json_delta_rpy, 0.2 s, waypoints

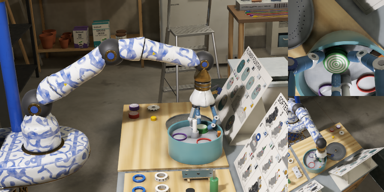R 658 -32 92, -3 1 -100, 12 -99 -1, 46, tips 0 -31 146, 26 16 146, -27 16 148. Base. Camera 375 -1635 879, 4 93 -38, 100 -7 -5

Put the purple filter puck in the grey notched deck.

{"arm": {"position": {"x": 0.1, "y": 0.0, "z": 6.4}, "grip": 0.34, "thumb": {"thumb_x": 0.0, "thumb_y": -3.1, "thumb_z": -0.1}, "index": {"index_x": 2.6, "index_y": 1.5, "index_z": 0.0}, "middle": {"middle_x": -2.6, "middle_y": 1.6, "middle_z": -0.5}}}
